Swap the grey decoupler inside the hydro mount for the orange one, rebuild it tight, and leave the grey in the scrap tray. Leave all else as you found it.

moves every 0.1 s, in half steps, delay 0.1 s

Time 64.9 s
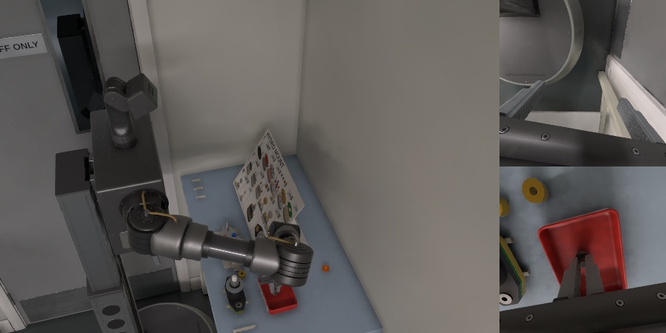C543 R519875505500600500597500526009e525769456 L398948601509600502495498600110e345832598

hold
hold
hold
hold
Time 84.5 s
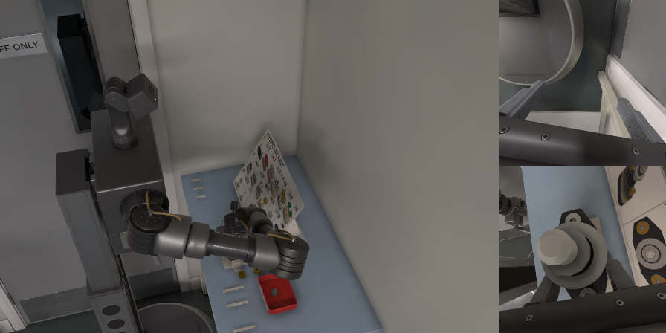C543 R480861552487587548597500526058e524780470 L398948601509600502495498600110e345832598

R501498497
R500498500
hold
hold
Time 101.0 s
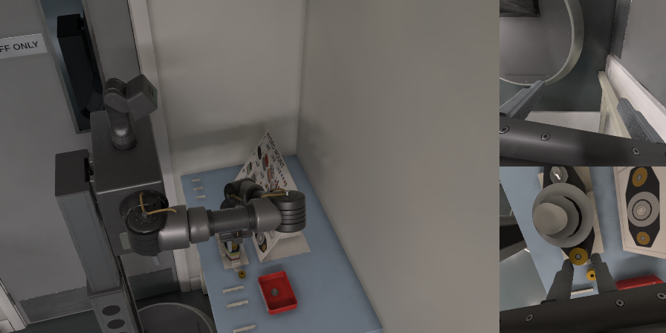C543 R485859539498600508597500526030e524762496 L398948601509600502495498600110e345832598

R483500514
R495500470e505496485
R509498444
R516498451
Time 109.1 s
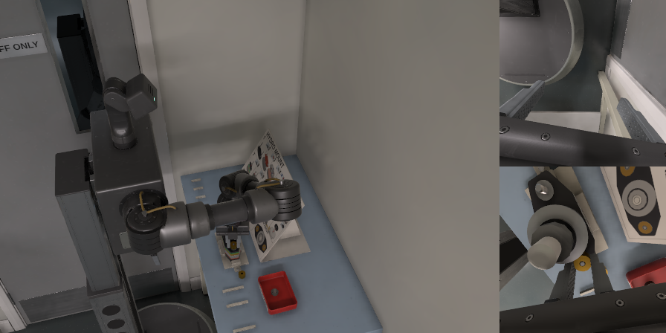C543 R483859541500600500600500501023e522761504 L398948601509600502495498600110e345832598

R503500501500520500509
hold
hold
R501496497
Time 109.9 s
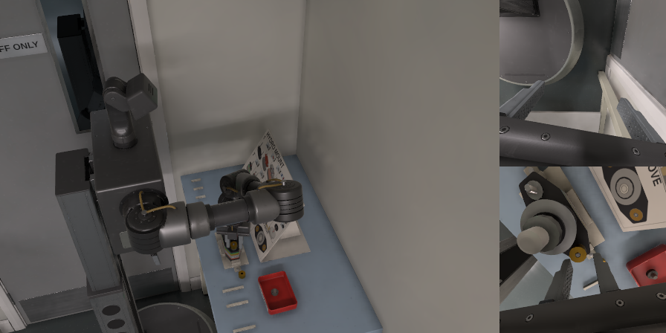C543 R484855537500600500599500490032e523758500 L398948601509600502495498600110e345832598

R519542449500466500500
R519546459500464500508
R518546465500464500500
R516542466500466500500
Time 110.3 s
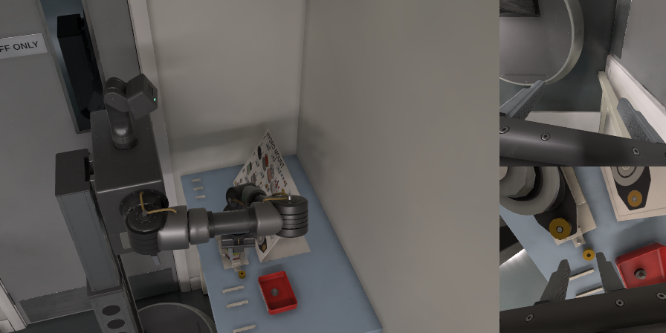C543 R488861527500600500599500510040e526762489 L398948601509600502495498600110e345832598

R509526477500478500500
R503510491
hold
hold
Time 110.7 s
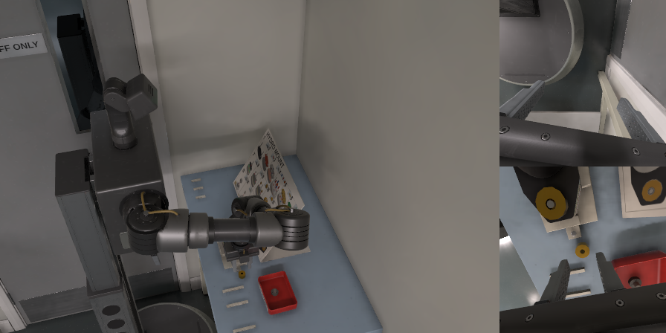C543 R491866522500600500597500526040e526767483 L398948601509600502495498600110e345832598

hold
hold
R500500500
R499500503
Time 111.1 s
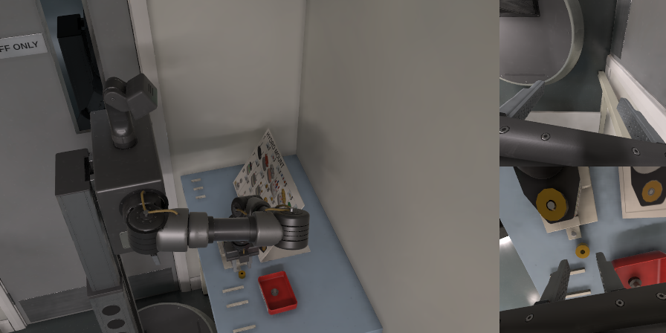C543 R490866522500600500597500526040e526767483 L398948601509600502495498600110e345832598

R498500504
hold
hold
hold
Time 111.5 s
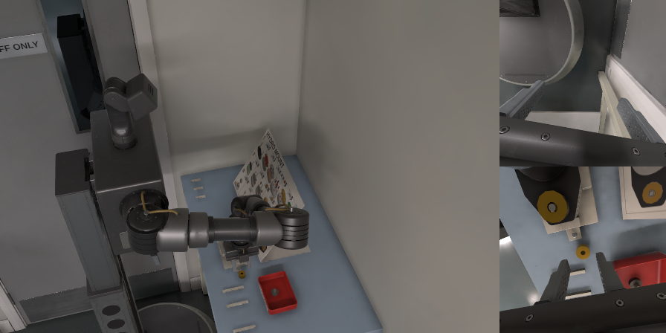C543 R490866523500600500597500526040e526767484 L398948601509600502495498600110e345832598

R502526499500500500494e497518502
R502552499e494538499
R501560497e492546498
R501548497
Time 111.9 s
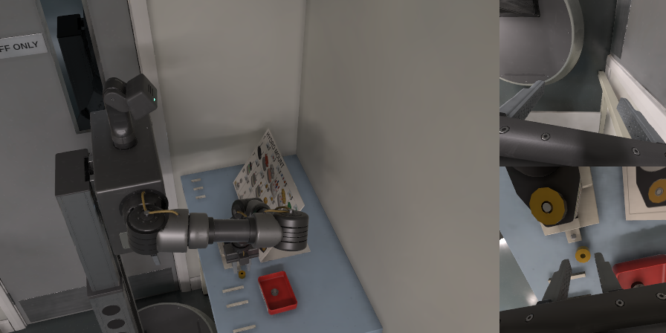C543 R490871523500600500597500526034e525771484 L398948601509600502495498600110e345832598

R500528500
hold
R500500500
R500500500500500500479
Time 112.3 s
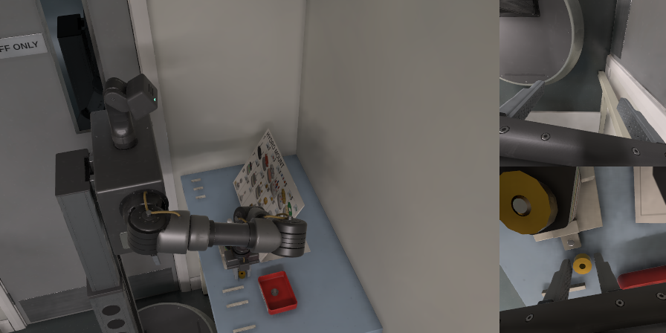C543 R490878523500600500597500526034e524776484 L398948601509600502495498600110e345832598

hold
hold
hold
R500492500
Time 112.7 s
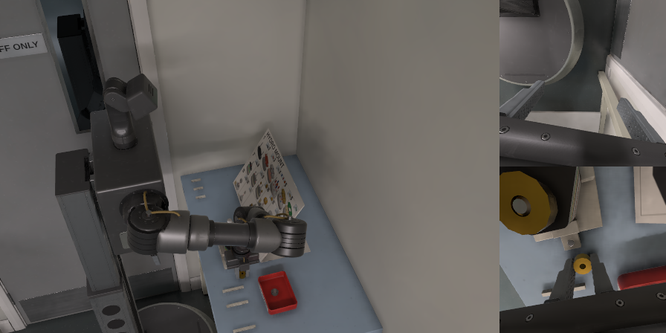C543 R490878523500600500597500526023e524776483 L398948601509600502495498600110e345832598

R496458505500496500500
R494420513500490500500
R490400528500482500500
R486398540500474500500e499410553
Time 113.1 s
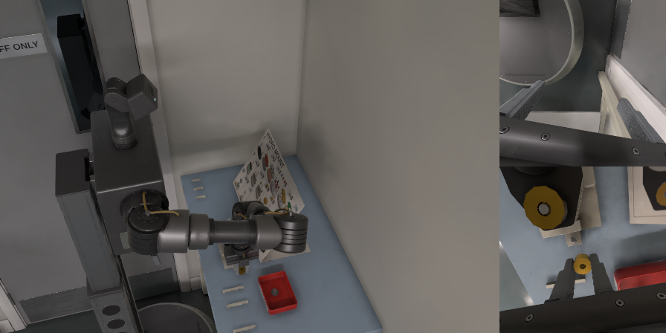C543 R490870524500600500596500529023e525770485 L398948601509600502495498600110e345832598

R482402545500470500500e496408560
R481404548500468500500
R481406548500468500500
R480410554500470500500
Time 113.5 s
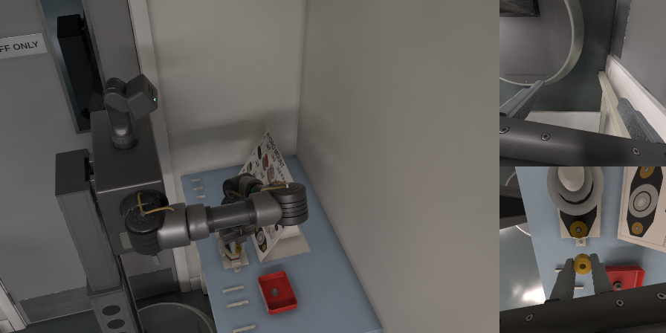C543 R487850532500600500588500547023e525752495 L398948601509600502495498600110e344833598

R477426567500476500500
R475448586498484501500
R473472598498492501500
R473492601
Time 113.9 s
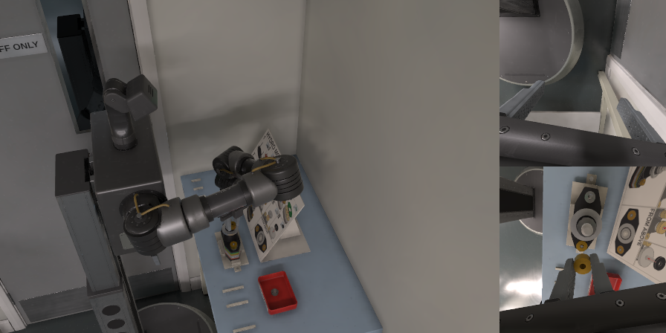C543 R482835546500600500579500561023e520739507 L398948601509600502495498600110e344833598

R477514589e462512577
R481534570e469524563
R490552540
R497560514
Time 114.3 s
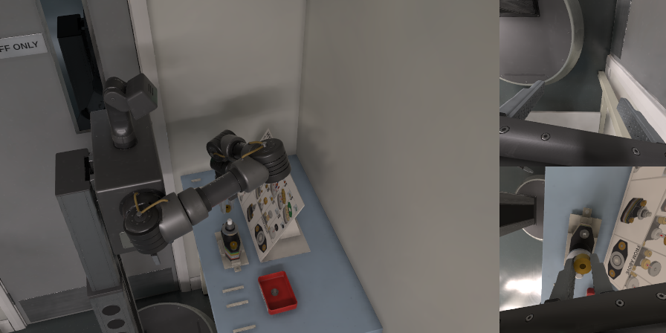C543 R477837564500600499578501563023e512740522 L398948602509600502495498600110e345832598

R502544499
R501518497
R500502500502500499500
hold
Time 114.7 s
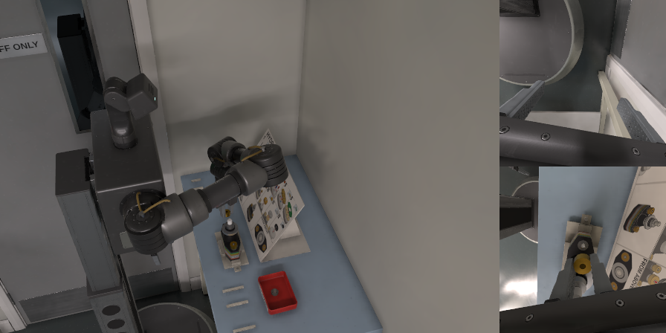C543 R477845566500600500578501562023e511747525 L398948601509600502495498600110e345832598

hold
R500518500
R500536500
R500548500
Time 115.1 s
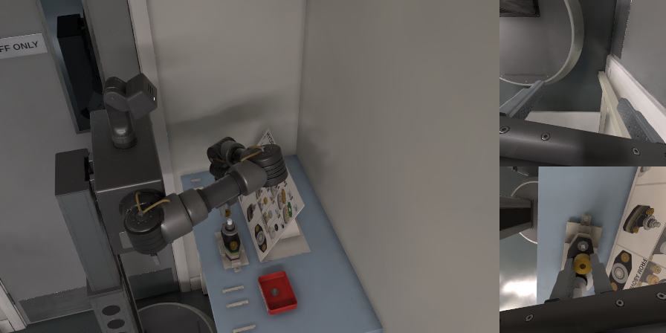C543 R477846566500600500578500563023e511748525 L398948601509600502495498600110e345832598

R501544502
R500528500
R500510500
hold
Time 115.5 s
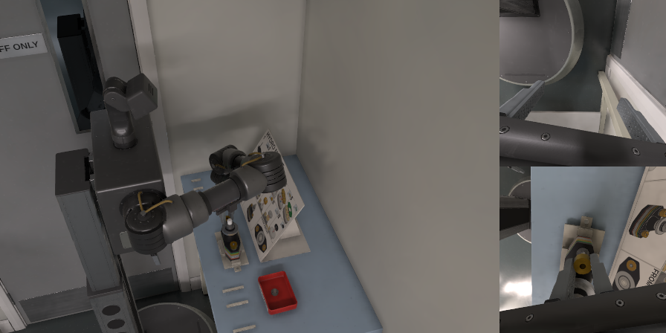C543 R477855566500600500578500562023e511755526 L398948601509600502495498600110e345832598

hold
R500502500
R502504499
R500508500
R500510500
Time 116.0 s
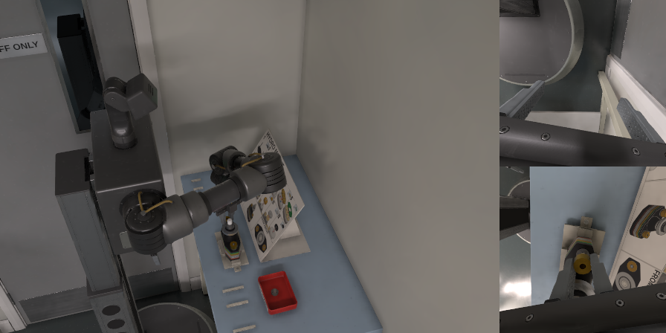C543 R477855566500600500578500563023e511756526 L398948601509600502495498600110e345832598

hold
hold
hold
R500510500
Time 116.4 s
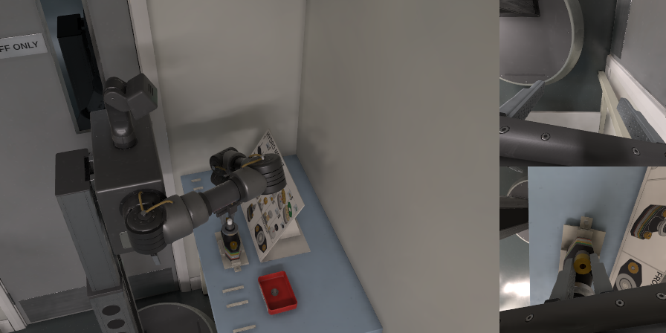C543 R477857566500600500578500563023e511757526 L398948601509600502495498600110e345832598

R500520500500508500500
R500516500500546500500
R500506500500580500510e503522493
R500502500500566500506
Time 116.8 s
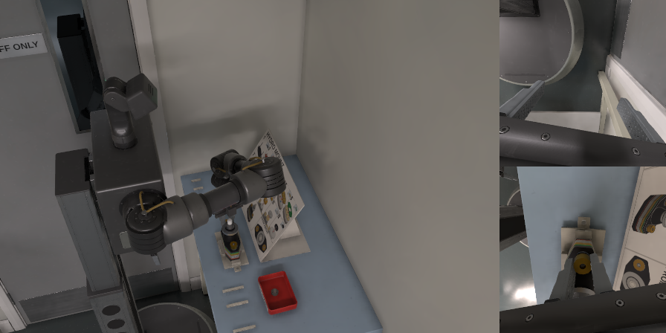C543 R477859566500600500589500546023e511760526 L398948601509600502495498600110e345832598

R500502500500530500500
hold
R499500503
R496498512492500498500
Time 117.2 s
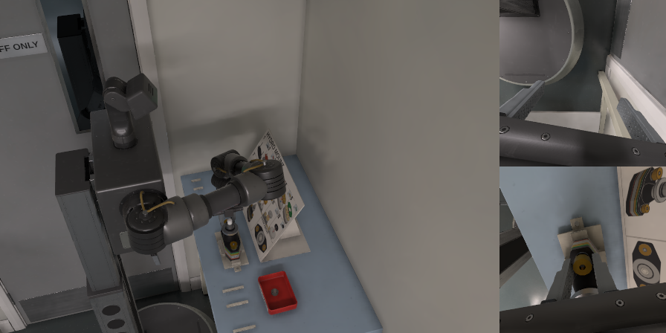C543 R477859566500600500597500526029e511762525 L398948601509600502495498600110e345832598

R491496520485500495500
R496496493488500496500
R504498459
R517500456
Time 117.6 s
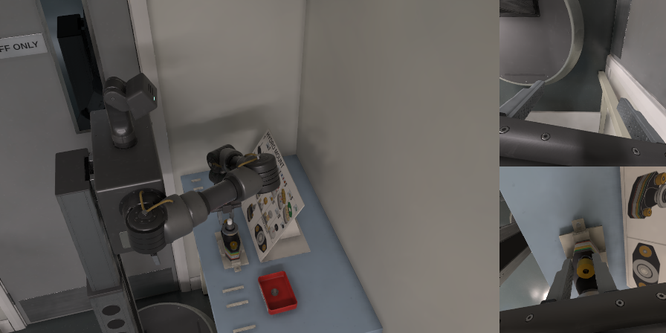C543 R476859567502600493597500526029e507761531 L398948602509600502495499600110e345832598

R520500482
R506500524
R490500554e469494544
R481500548499500498500e470496541
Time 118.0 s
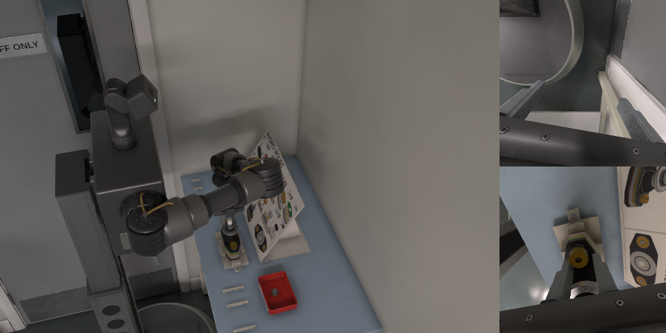C543 R478859565501600493597501526030e509761527 L398948601509600502495498600110e345832598

R483498518
R495500470
R511500443
R519500452
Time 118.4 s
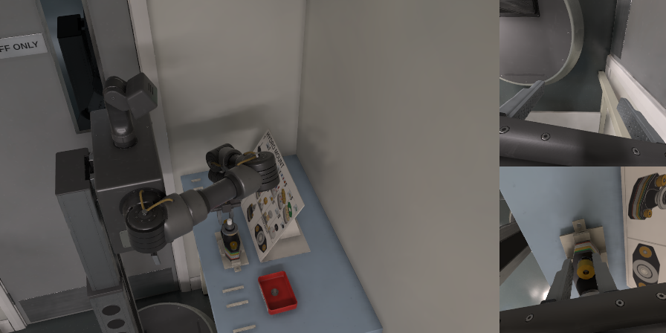C543 R476859566502600492596500526029e507760531 L398948602509600502495499600110e345832598

R520500487
R506500532
R489500557
R480500546
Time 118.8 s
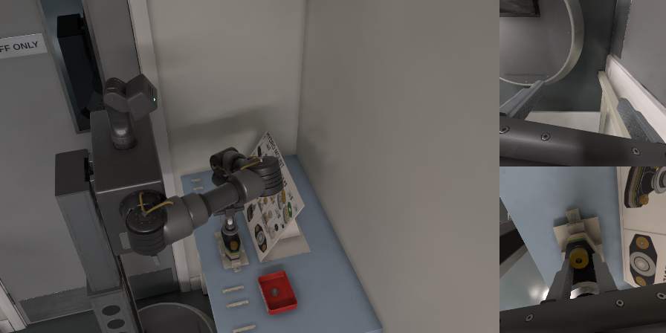C543 R478859565502600492596501526030e509760528 L398948601509600502495498600110e345832598

R485500514
R498500471
R510500446
R518500455
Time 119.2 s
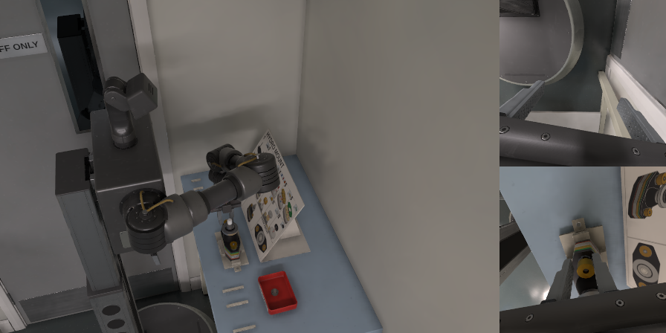C543 R476859566502600492597500526029e507761531 L398948602509600502495499600110e345832598

R517500486
R505500530e488492518
R491500556
R483498547
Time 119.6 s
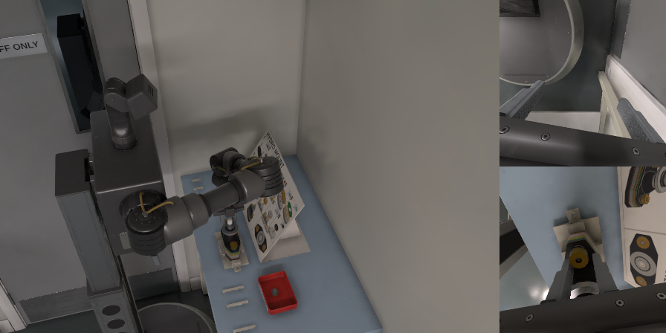C543 R478859565502600492596501526030e509761528 L398948601509600502495498600110e345832598

R484498515
R495500470
R510500446
R520500454
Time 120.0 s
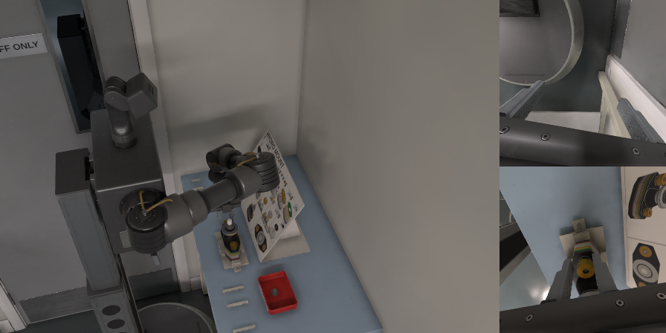C543 R476859566502600492596500526029e507761531 L398948602509600502495499600110e345832598

R518500488
R505500530
R488500555
R481500548
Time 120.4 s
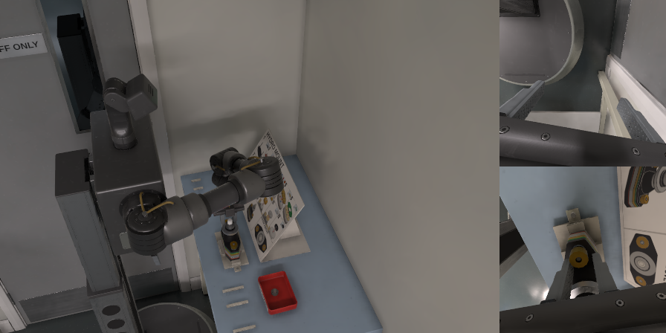C543 R478859565502600492596501526030e509761528 L398948601509600502495498600110e345832598

R485500517
R496500472
R509500444e526496466
R520500454e526494466
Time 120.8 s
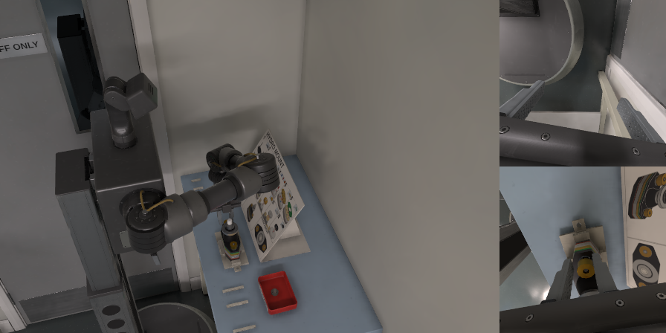C543 R476859566502600492597500526030e507761531 L398948602509600502495499600110e345832598

R517500486e512496485
R500500529e488498518
R483498554
R484498549
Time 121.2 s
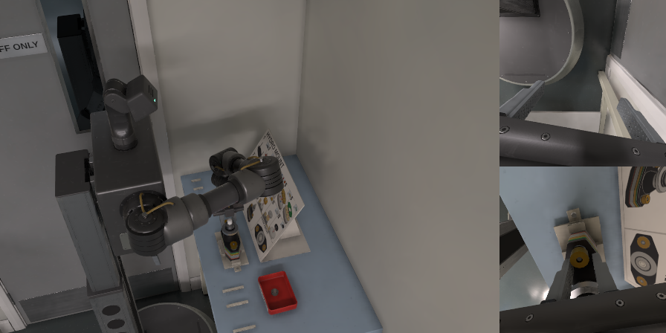C543 R477859565502600492597500526029e509760528 L398948601509600502495498600110e344833598

hold
hold
hold
hold
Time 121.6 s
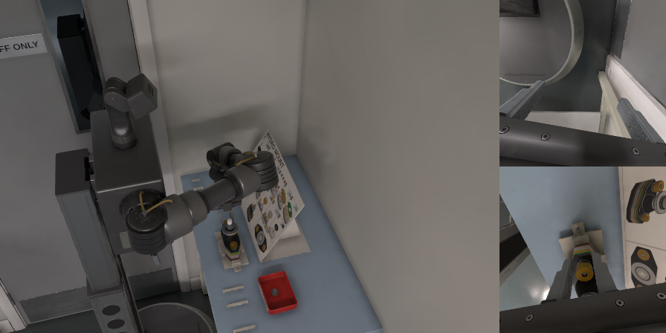C543 R476859570502600492597500526029e506760532 L398948601509600502495498600110e345832598

hold
hold
R499502503
hold
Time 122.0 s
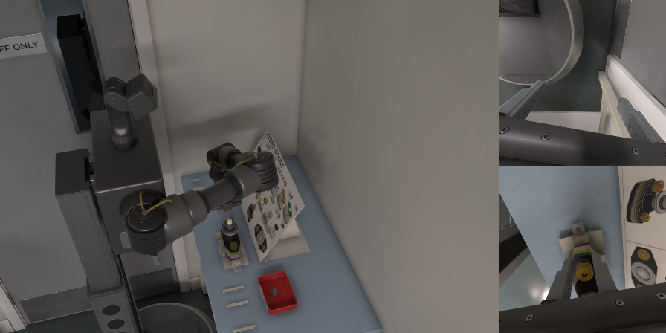C543 R476859570502600492597500526029e506760532 L398948601509600502495498600110e345832598

hold
hold
hold
R494498499
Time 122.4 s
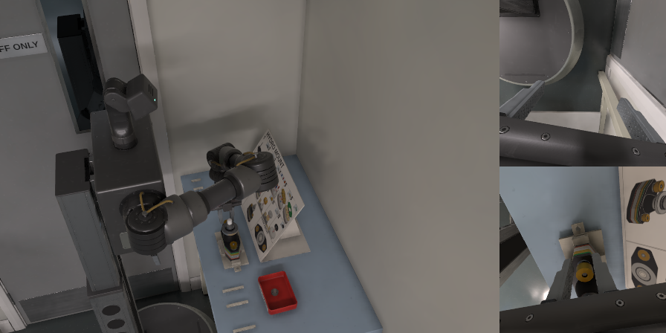C543 R476859570502600492597500526029e506761533 L398948601509600502495498600110e345832598

R492498491
R500500467
R513500446
R519500456
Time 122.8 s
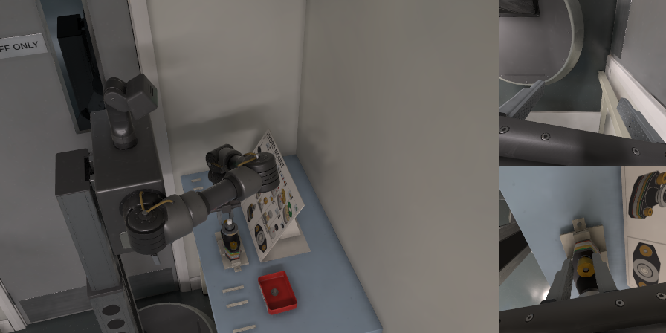C543 R476859566503600493597499526030e507761531 L398948602509600502495499600110e345832598

R516500485
R504500528
R490500554
R483500547
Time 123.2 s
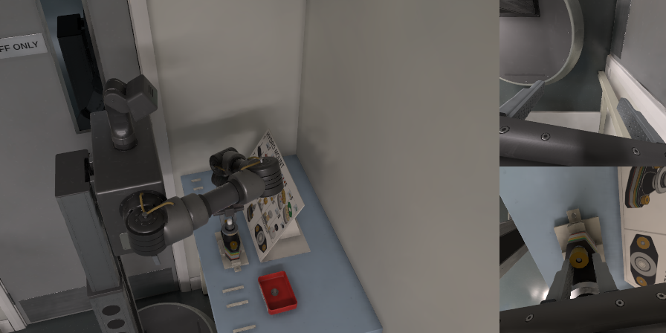C543 R477859565502600492596500526030e509761528 L398948601509600502495498600110e345832598

R484500515
R495500470
R511498443e528492465
R519500452
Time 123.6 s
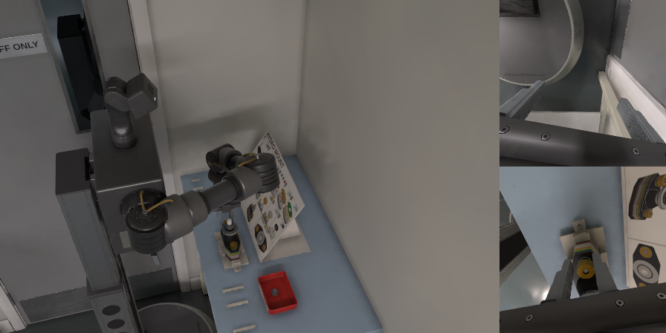C543 R476859567502600492596500526029e507761531 L398948602509600502495499600110e345832598

R516500485
R504500528
R490500554
R482500545
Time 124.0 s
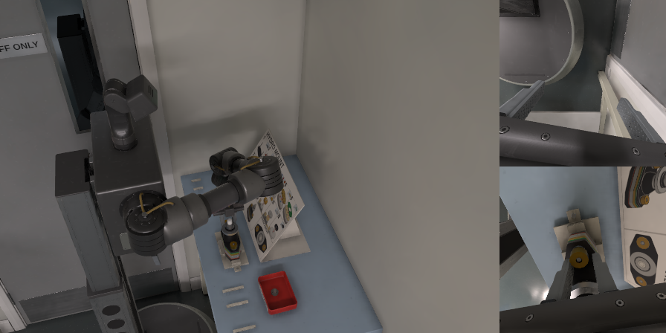C543 R477859565502600492596500526030e509760528 L398948601509600502495498600110e344833598

R483498514
R495500470
R510500446
R517500453
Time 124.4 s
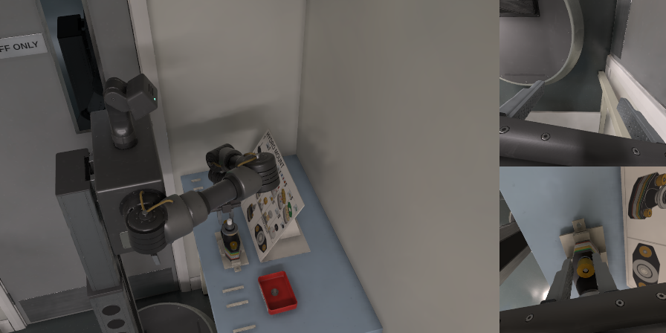C543 R476859566502600492596500526029e507761531 L398948602509600502495499600110e344833598

R518500484
R504500528
R490500554
R481500548
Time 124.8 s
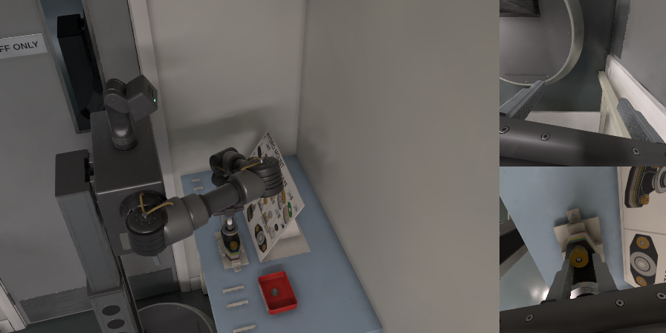C543 R477859565502600492596500526030e509761528 L398948601509600502495498600110e344833598

R483500514
R495500470e510496486
R511498443e526494466
R519500452e526494466
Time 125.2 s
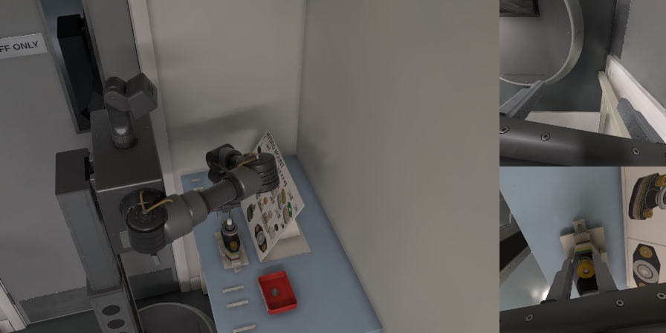C543 R476859567502600492597500526029e507761531 L398948602509600502495499600110e345832598

R518500484
R505498530
R489500557
R480500546
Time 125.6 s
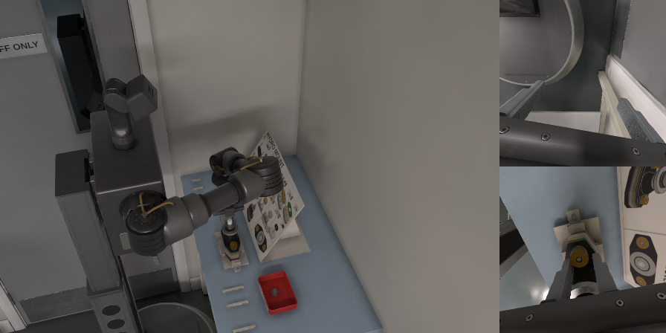C543 R477859565502600492596501526030e509760528 L398948601509600502495498600110e345832598

R483500514
R497500469
R511500443
R519500452
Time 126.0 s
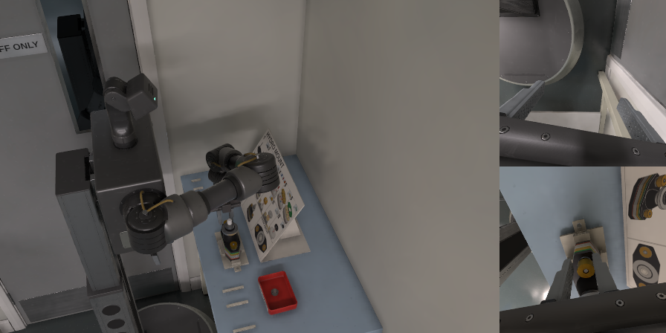C543 R476859567502600492596500526029e507761531 L398948602509600502495499600110e345832598

R516500485
R504500528
R490500554e472494537
R482500545
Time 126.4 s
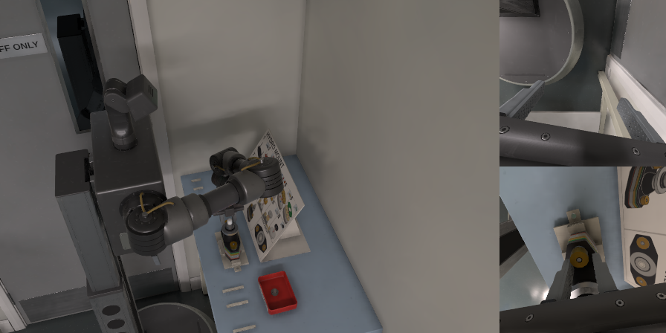C543 R477859565502600492596500526030e509761528 L398948601509600502495498600110e345832598

R484500515
R495500470
R511498443
R519500452
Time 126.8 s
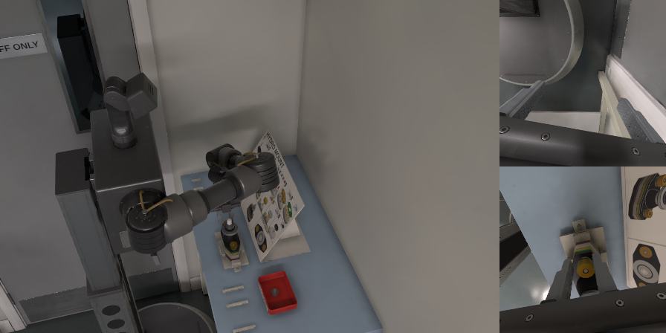C543 R476859567502600492596500526029e506761532 L398948602509600502495499600110e345832598

R516500485
R500500529
R483500554
R482500545
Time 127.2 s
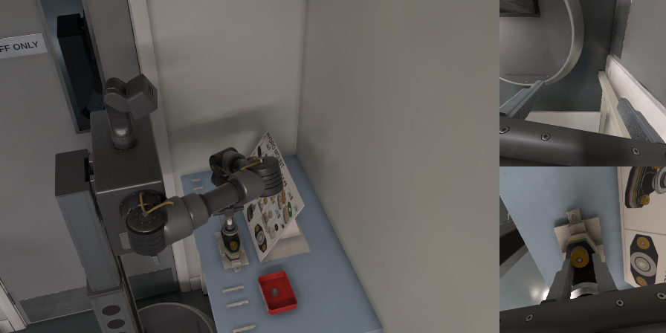C543 R477859566502600493597500526029e509761528 L398948601509600502495498600110e345832598

hold
hold
R502498496
hold
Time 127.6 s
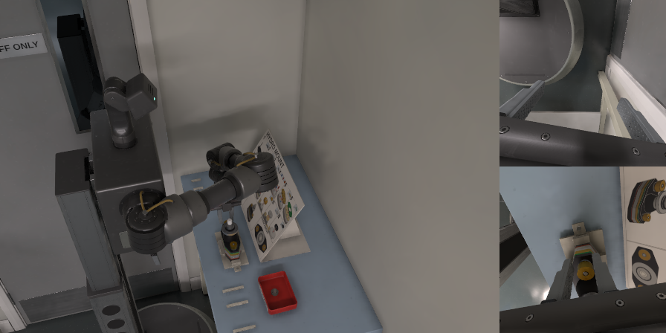C543 R476859569502600492597500526029e506761532 L398948601509600502495498600110e345832598

hold
R494500502
R494502494
R501502468
